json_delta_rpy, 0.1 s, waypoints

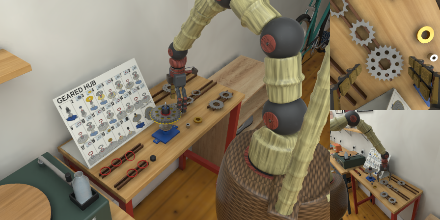R 499 -305 45, 0 0 -100, -66 75 0, 110. Base. Camera 55 821 919, 33 -73 -60, -91 -41 -1

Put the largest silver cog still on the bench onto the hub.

{"arm": {"position": {"x": 1.5, "y": 0.8, "z": -5.1}, "rotation": {"roll": 0.1, "pitch": 0.1, "yaw": 6.2}}, "base": {"forward": 0.3, "left": -0.4, "turn_left": 0.0}}
